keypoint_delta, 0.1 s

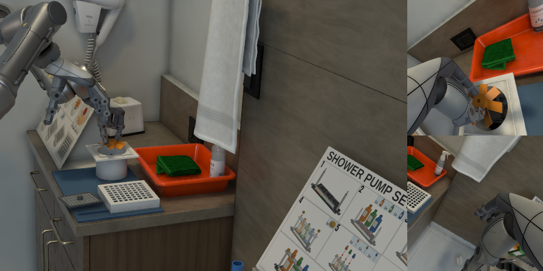R -266 456 1431, 0 100 0, 93 0 36, 104, tips 9 -10 133, 25 112 135, 7 113 135, -11 113 131. L -251 689 1960, -1 100 0, -68 0 -74, 12, tips 15 -31 134, 16 -71 135, 7 -48 68, -11 -47 60. Base. Camera 818, 2 32 95, 100 -6 0

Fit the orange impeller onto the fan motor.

R500500500 L499504501509500508492500490t501489497i502511497m500500500r500500500 B500500500
